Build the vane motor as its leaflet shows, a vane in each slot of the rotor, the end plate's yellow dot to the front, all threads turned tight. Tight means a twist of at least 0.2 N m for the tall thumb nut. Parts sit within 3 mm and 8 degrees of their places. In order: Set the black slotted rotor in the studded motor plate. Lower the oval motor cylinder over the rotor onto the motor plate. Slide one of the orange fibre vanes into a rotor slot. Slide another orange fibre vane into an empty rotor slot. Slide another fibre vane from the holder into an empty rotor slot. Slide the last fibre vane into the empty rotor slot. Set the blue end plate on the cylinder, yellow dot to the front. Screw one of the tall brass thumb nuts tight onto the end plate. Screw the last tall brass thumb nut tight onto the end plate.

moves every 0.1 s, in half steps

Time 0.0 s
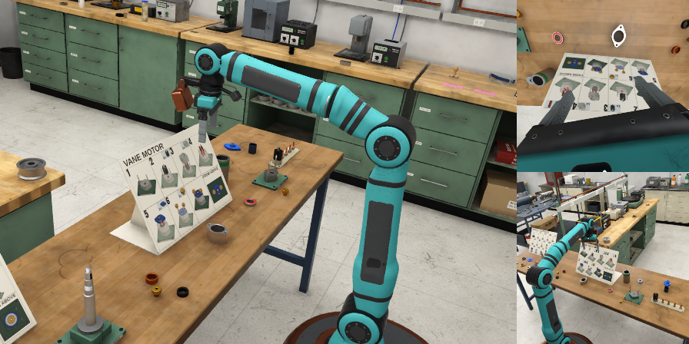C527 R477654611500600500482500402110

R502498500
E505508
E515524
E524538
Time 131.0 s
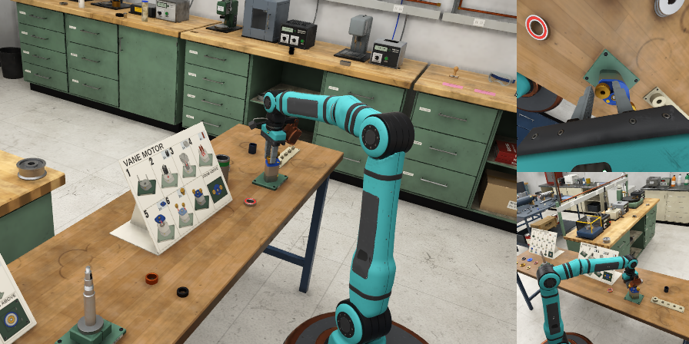C527 R532706689499600500446500584035

R501496498500372500500
R502498497502372501500
R502498496501372502500
R503498496501372502500
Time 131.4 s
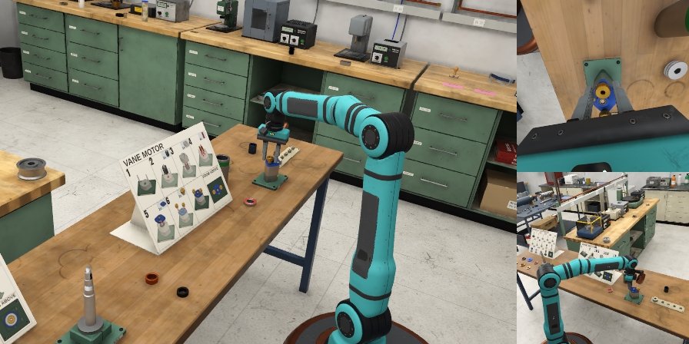C527 R532706689500600500402500518035

R501496498500372500500
R502498498500372500500
R500498498502372502500
R501498498501372503500
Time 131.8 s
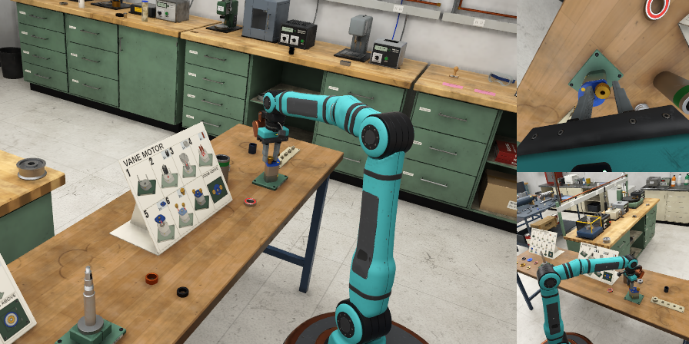C527 R532706689500600500419499441035

R501496498502372501500
R501496499500370500500
R502498499500370500500
R503498497500372500500
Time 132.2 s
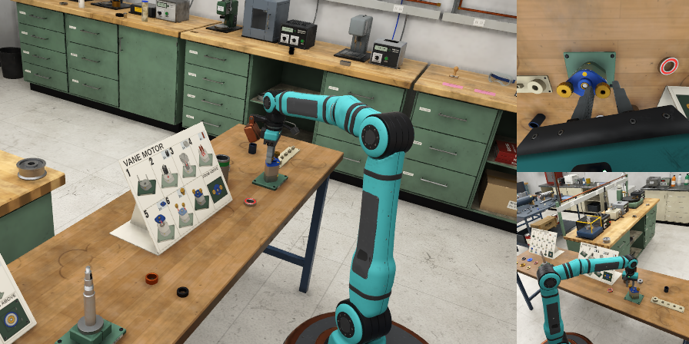C527 R532706689500600500488500401035

R503498497500372502500
R502496498500372502500
R500498498500372500500
R501498498500372500500
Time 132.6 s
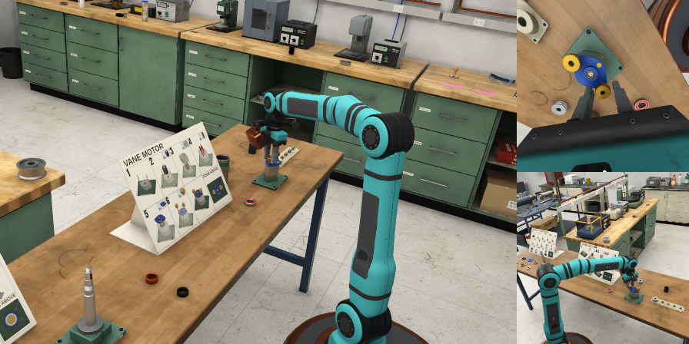C527 R532706689500600500564500423035

R502498497500372500500
R501496499500372500500
R502496499500372500500
R501498497500382500500
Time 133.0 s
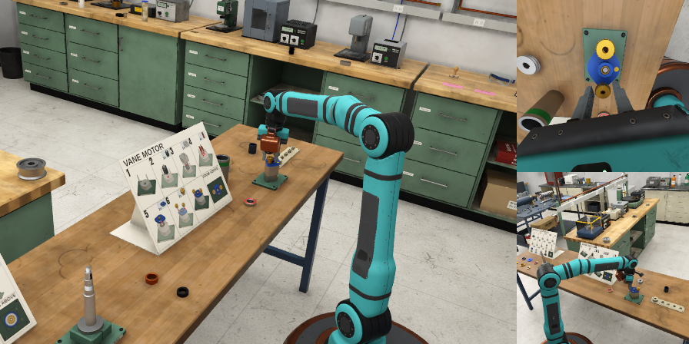C527 R532706689500600499600500494035

R502498498500396500465
R502498498500446500500
R500496498500510500500
R501496498500568500500
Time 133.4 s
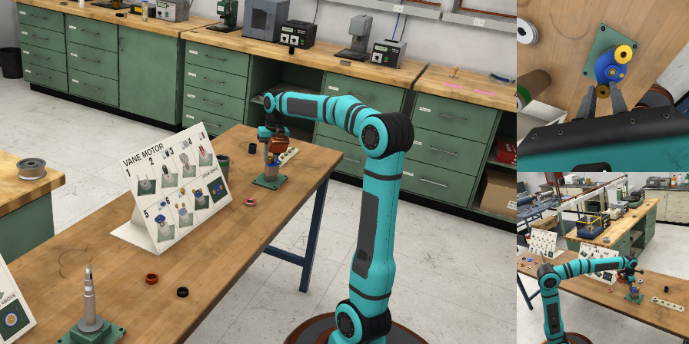C527 R532706689500600499599500517025

R500496498500604500500
R502496498500622500500
R502496498500628500500
R501496498500628500500
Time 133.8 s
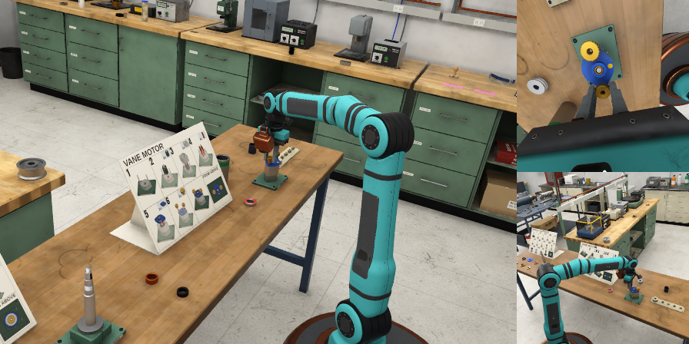C527 R532706689500600500583500445025

R502496499500628500500
R502496499500628500500
R503496497500628500500
R502496496500628500500
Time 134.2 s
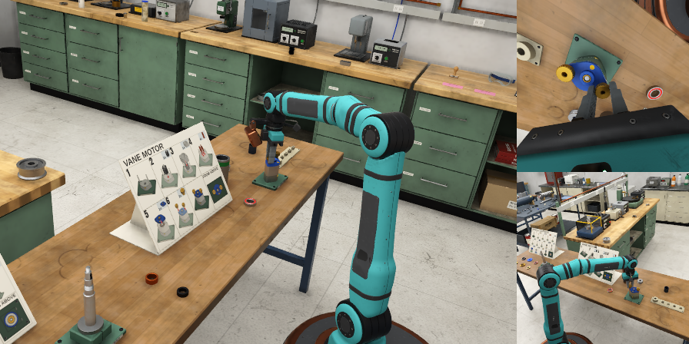C527 R532706689499600500517500401025

R503496497498628499500
R502496498498630500500
R502496498498630500500
R503496497499628498500
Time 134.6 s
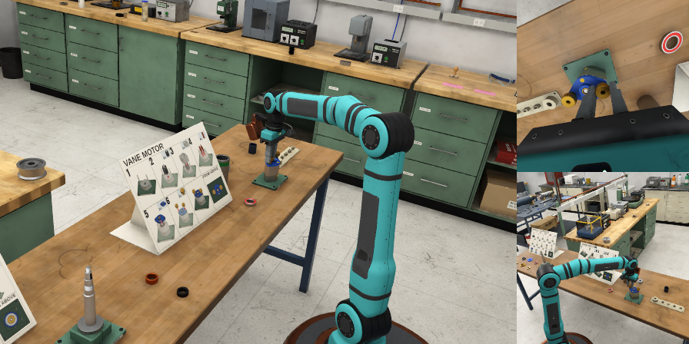C527 R532706689499600500440500420025

R502496496499628498500
R502496496499628499500
R502496497498628499500
R502496496498628499500
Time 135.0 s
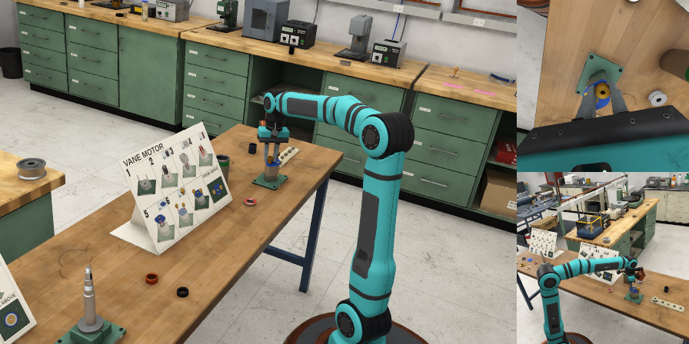C527 R532706689500600500401500489025

R503496497498628500500
R502496496500628500500
R501496496500628500500
R501496497498628501500
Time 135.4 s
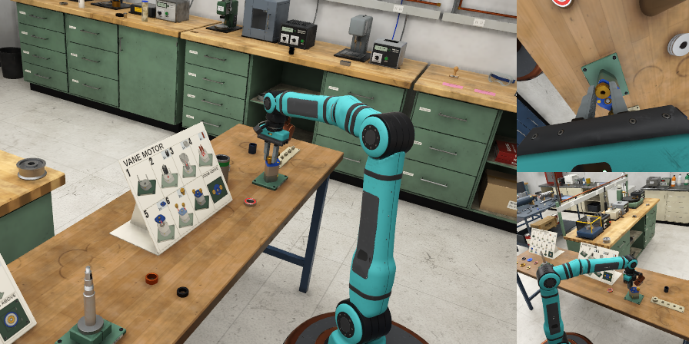C527 R532706689500600500424500565025

R501496497498630501500
R501496496499630499500
R502496497498628499500
R501496496498628499500
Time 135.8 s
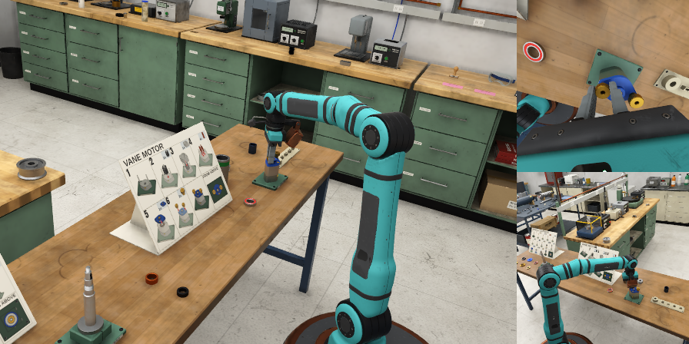C527 R532706689500600500495500600025

R501494496498628500500
R500494498498624500500
R501494498498610501500
R501494497498588501500
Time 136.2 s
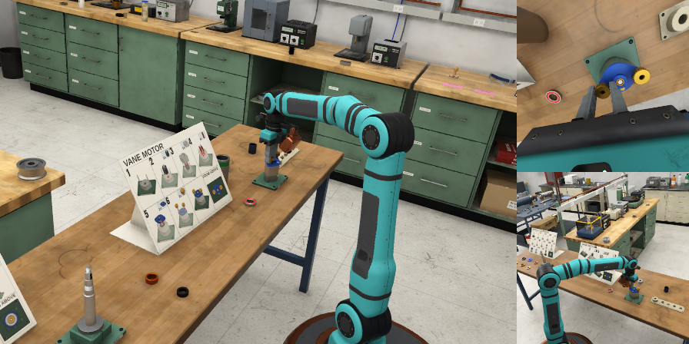C527 R532706689500600500564500576025

R500494497498552501500
hold
hold
hold
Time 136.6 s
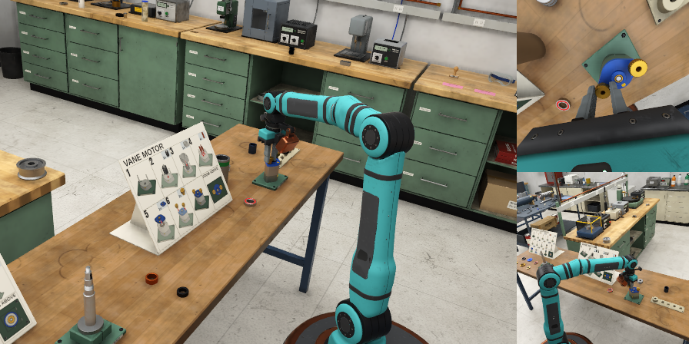C527 R532706689500600500576500565025

R501494498499470502511
R501494498500438500500
R501496499500404500500
R500500497500386500500
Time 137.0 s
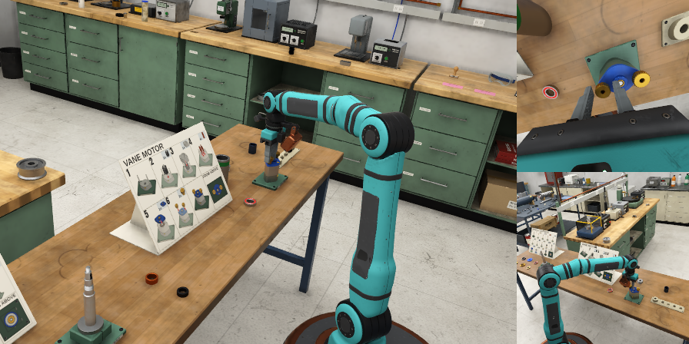C527 R532706689500600500543500591036

R501498497500376500500
R501498497501372502500
R502498498500372502500
R502498498500372502500
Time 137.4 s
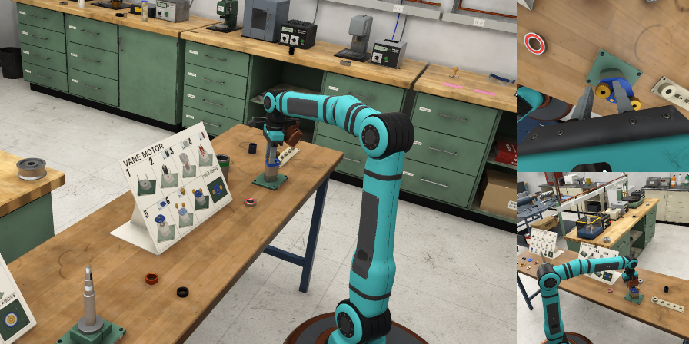C527 R532706689499600499464501593036

R502498499502372501500
R502496496502372501500
R502496497502372501500
R502496499501372502500
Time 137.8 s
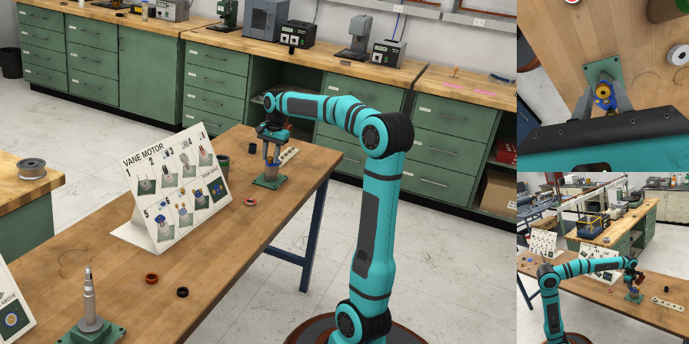C527 R532706689500600499407500538036

R502498499501370502500
R501498498502370499500
R502498496502372500500
R502496498502372500500
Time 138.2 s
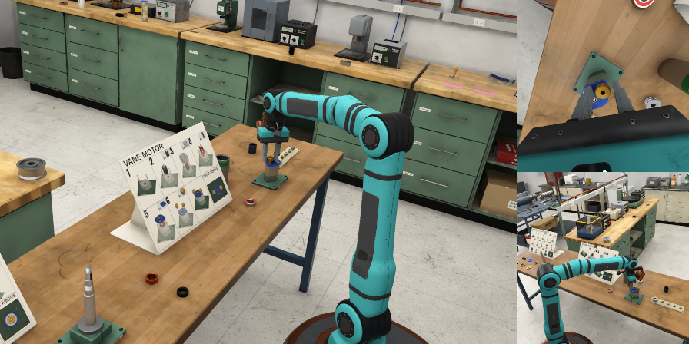C527 R532706689500600500409500458036

R501496498499372502500
R501496498499372502500
R501498499500372500500
R502498499501372502500
